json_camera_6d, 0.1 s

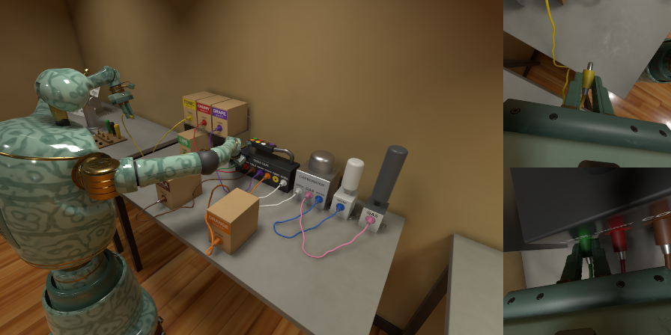R -77 -19 1335, 6 40 92, 74 60 -31, 16. L -647 -277 1313, 28 88 39, -32 47 -82, 17. Base. Camera 732, 4 -86 -51
{"right": {"position": [-0.077, -0.019, 1.335], "rotation": [0.671, -0.696, 0.256, 0.739, 0.599, -0.308], "gripper": 0.016}, "left": {"position": [-0.647, -0.277, 1.313], "rotation": [0.904, -0.103, -0.414, -0.323, 0.466, -0.823], "gripper": 0.017}, "base": [0.000, 0.000, 0.000]}

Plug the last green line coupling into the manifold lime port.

{"right": {"position": [-0.072, -0.023, 1.341], "rotation": [0.671, -0.704, 0.234, 0.738, 0.602, -0.306], "gripper": 0.000}, "left": {"position": [-0.646, -0.277, 1.316], "rotation": [0.905, -0.103, -0.413, -0.323, 0.465, -0.824], "gripper": 0.000}, "base": [0.000, 0.000, 0.000]}
